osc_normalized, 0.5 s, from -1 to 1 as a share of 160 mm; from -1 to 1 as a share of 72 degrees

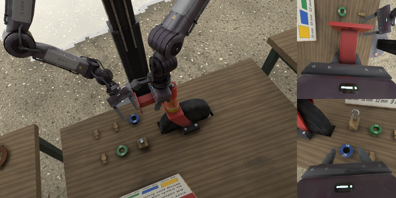R 365 -154 779, 70 20 -68, 28 -96 0, 70. L 476 -49 959, -1 -22 -97, -100 6 -1, 30. Base. Camera 858 -140 1614, -53 10 -84, 38 92 -13

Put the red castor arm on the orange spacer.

[0.000, 0.000, 0.000, 0.000, 0.000, 0.000, -0.28, 0.000, 0.001, -0.079, 0.000, 0.000, 0.000, 1.00, 0.000, 0.000, 0.000]
